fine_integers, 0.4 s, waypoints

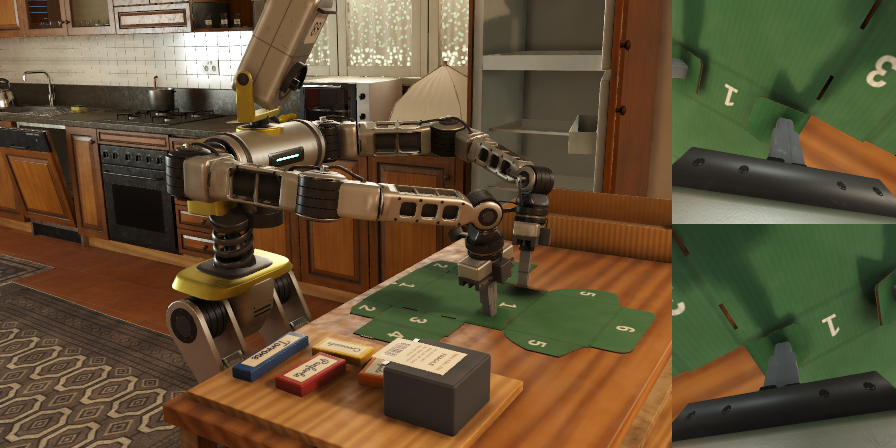R 567 27 881, 0 21 -98, 21 96 20, 0. L 566 203 887, 1 -23 -97, -21 95 -23, 0. Base. Camera 1086 -1204 1405, -56 79 -26, 82 57 -3
56699,2742,88098,-3242,-30898,-3220,0,56611,20270,88680,3227,-30841,3641,0,0,0,0

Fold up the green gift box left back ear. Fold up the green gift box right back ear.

55186,1134,93843,-3236,-30794,-3548,0,55080,21671,94200,3219,-30765,3621,0,-18,0,0
